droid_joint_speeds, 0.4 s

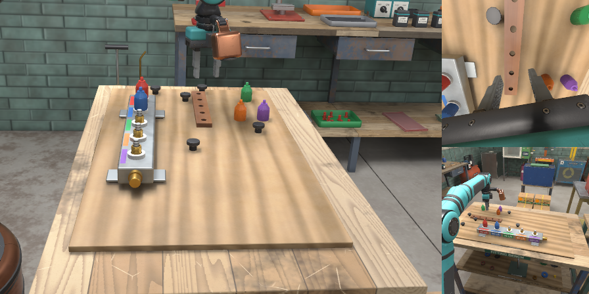R joints -9 17 77 0 86 79, 821 121 124, -1 -1 -100, 94 34 -1, 45. Camera 788 -1309 525, 5 92 -40, 100 -4 5

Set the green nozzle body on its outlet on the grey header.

[-0.14, 0.39, -0.56, 0.01, 0.16, -1.38, 0.59]
